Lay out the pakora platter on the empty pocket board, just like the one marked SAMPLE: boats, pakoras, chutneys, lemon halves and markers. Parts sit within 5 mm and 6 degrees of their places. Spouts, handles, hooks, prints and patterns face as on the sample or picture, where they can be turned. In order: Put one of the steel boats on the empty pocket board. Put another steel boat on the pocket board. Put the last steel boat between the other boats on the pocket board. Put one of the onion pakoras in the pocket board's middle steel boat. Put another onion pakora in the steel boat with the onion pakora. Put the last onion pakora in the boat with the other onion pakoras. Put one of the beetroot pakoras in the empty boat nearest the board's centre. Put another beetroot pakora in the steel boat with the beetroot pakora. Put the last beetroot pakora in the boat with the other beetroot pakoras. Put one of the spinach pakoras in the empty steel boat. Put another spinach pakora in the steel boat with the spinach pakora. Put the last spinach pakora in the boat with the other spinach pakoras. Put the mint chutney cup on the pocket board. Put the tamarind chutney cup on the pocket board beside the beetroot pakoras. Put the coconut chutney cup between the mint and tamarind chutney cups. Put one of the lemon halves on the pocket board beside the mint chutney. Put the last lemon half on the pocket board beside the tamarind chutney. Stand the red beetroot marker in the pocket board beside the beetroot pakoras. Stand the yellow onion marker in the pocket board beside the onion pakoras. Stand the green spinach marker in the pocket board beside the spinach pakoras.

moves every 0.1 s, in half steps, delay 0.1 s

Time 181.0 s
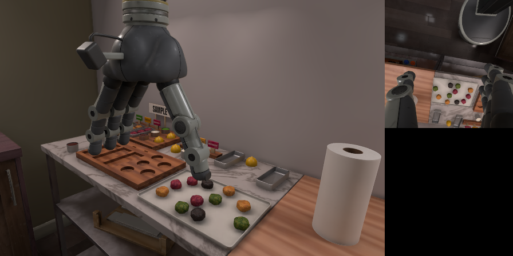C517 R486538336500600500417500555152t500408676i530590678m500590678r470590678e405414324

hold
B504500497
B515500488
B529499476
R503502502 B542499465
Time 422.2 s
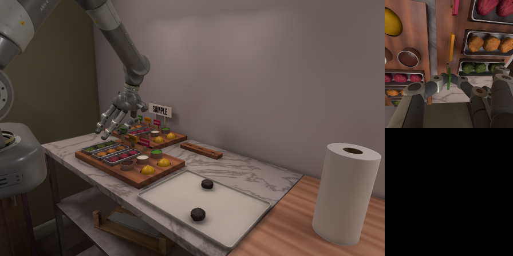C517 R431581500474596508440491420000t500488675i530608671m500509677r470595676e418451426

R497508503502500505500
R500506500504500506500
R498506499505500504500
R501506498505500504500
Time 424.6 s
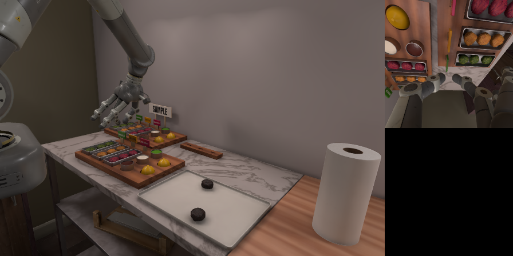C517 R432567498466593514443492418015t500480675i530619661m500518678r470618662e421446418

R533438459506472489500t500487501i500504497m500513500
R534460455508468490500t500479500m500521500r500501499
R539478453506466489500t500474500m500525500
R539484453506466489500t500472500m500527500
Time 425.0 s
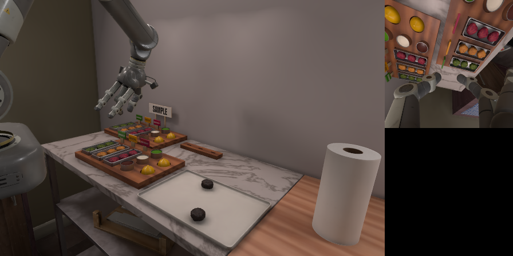C517 R441554488471595512466502406052t500462676i530625657m500537678r470624658e419438406

R536488454506466489500t500471500m500527500r500501499
R536488454506466489500t500478500m500520500
R537488452504466489500
R537486452504466489500
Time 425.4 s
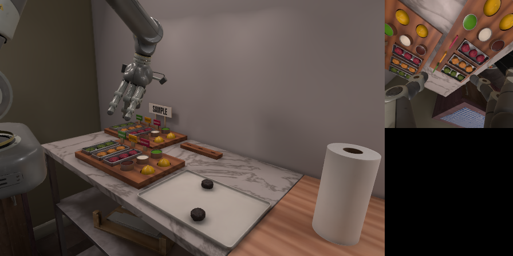C517 R448552479475596511488508401103t500436677i530625657m500563679r470625657e419435401

R537488452504466489500
R539488453504468491500
R536488454504468491500
R536488454502466490500
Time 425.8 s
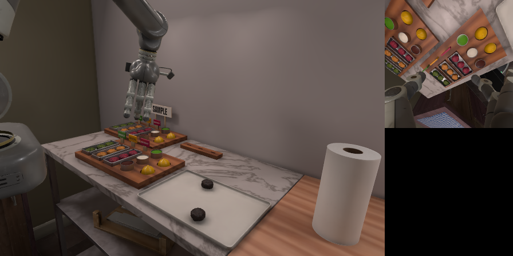C517 R457549468480598509515512402109t500433676i530625657m500565678r470625657e419433394

R536488454502466490500
R536488454502466490500
R537488452502466490500
R537486452501466492500
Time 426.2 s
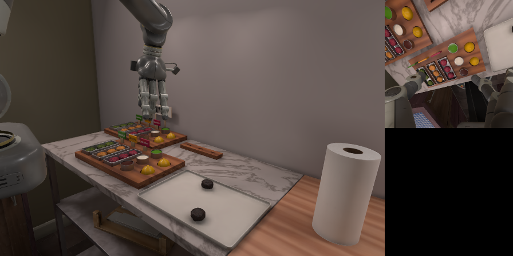C517 R465547458486599506542512410109t500433676i530625657m500565678r470625657e418431389

R537488452499466491500
R538488455499466491500
R536488454499466491500
R537488452499466491500
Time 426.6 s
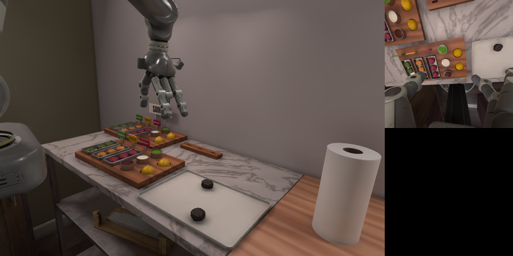C517 R474544447491600504565509424109t500433676i530625657m500565678r470625657e417429384

R536488454498466493500
R536488454498466493500
R536488456498466493500
R533488457498468493500
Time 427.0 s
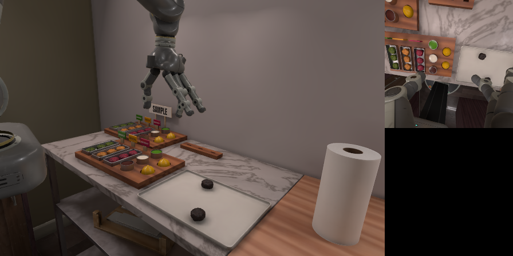C517 R483541435497600501585504447109t500433676i530625657m500565678r470625657e416428379

R526490465498474495500
R519494477498484495500
R511498489499492497500
hold
